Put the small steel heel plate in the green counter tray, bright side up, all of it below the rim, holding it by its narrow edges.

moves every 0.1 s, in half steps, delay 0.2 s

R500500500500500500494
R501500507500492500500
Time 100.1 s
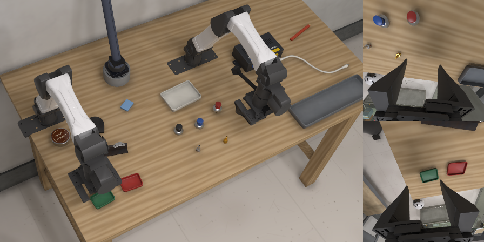C556 R467870440500600502586499552075 L594872516499600500585501552075

R503500519499482501494
R502500533499470501500
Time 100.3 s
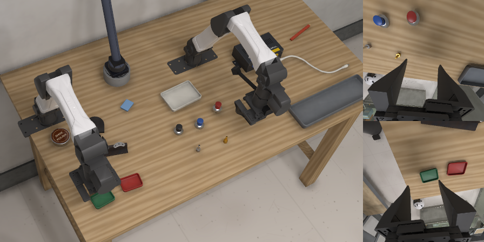C556 R468870440500600502585499552069 L594872516499600500585501552075

R505500544497460500494
R507500547497456500500
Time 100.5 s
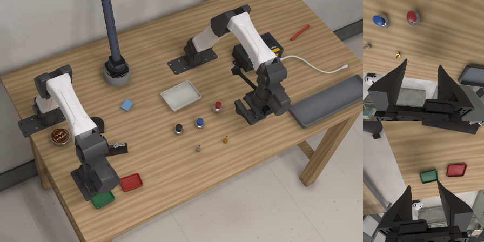C556 R468871442499600502582500557063 L594872516499600500585501552075

R507502547496454501493
R506506546496454501500
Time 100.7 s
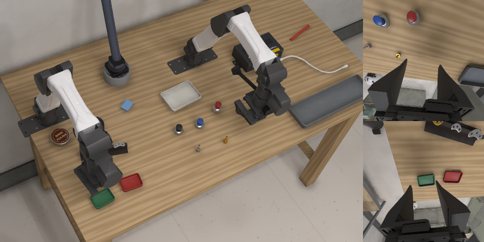C556 R468871446499600502575500566057 L594872516499600500585501552075

R504508547497454500494
R504512547497454500500
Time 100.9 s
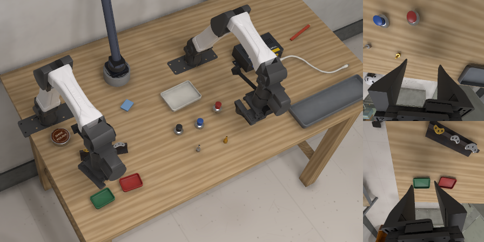C556 R469871450498600501566500575050 L594872516499600500585501552075

R506514548497454500494
R507516550497454503500
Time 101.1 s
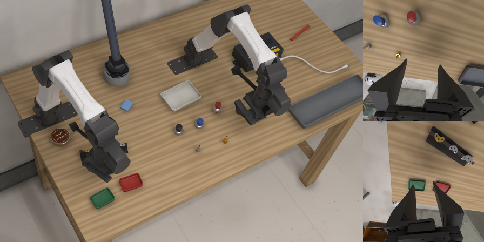C556 R469873454498600501555500584044 L594872516499600500585501552075

R506518548497454503494
R504520550496454501500
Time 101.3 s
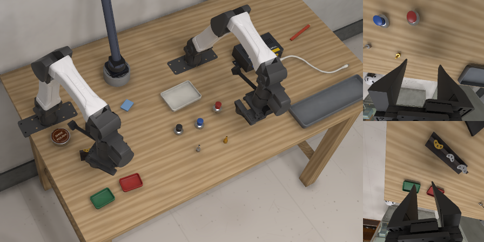C556 R470874458498600501543500590038 L594872516499600500585501552075

R504520550497454500496
R504520550497454500500
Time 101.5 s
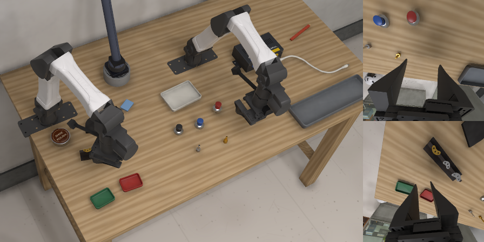C556 R471876462497600500531501595032 L594872516499600500585501552075

R502520547499454501500
R502520547497454503500
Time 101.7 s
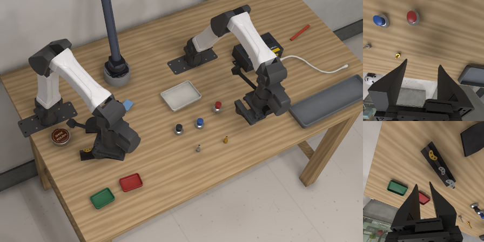C556 R471878467497600499518501598028 L594872516499600500585501552075

R504518547496454501500
R506514543497458500500
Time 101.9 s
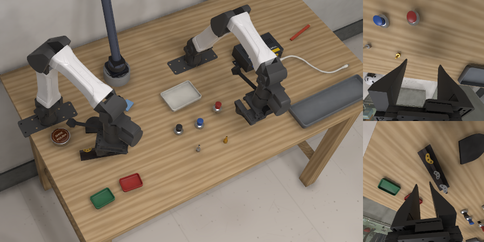C556 R471880471497600499504501600028 L594872516499600500585501552075

R505510536497466500500
R503506524497476500500
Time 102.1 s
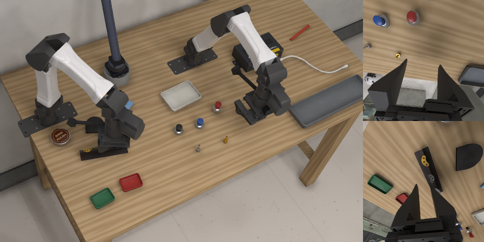C556 R472881475497600498491501600028 L594872516499600500585501552075

hold
hold
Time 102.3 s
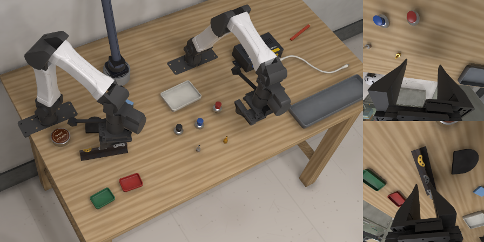C556 R472882478497600498482502598028 L594872516499600500585501552075

hold
hold
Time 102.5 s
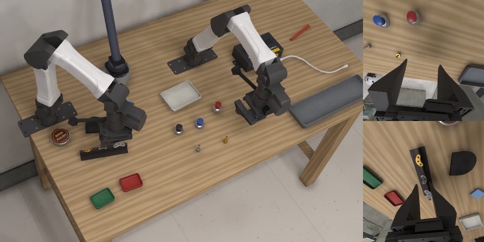C556 R473882479497600498479502598028 L594872516499600500585501552075

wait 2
R499512501500500500497
R497524503503504500500
R498532504506504500500
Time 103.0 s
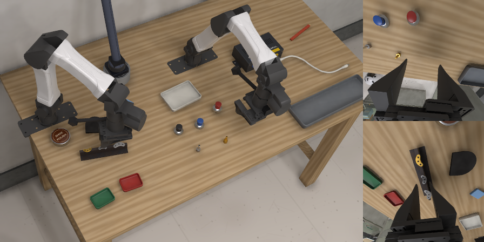C556 R473882479497600498479501598028 L594872516499600500585501552075

R498534504506504500500
R497534503504504502500
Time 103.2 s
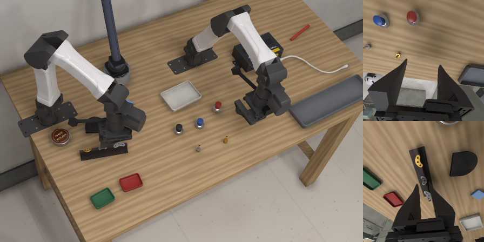C556 R472884479497600498480501598025 L594872516499600500585501552075

R496530501
R496526501
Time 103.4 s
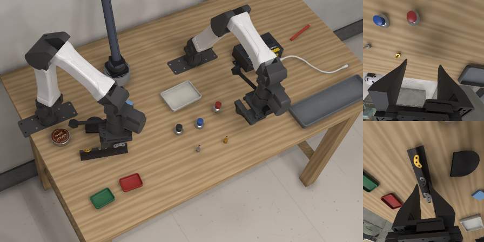C556 R473887479497600500480500598025 L594872516499600500585501552075

R496520501
hold
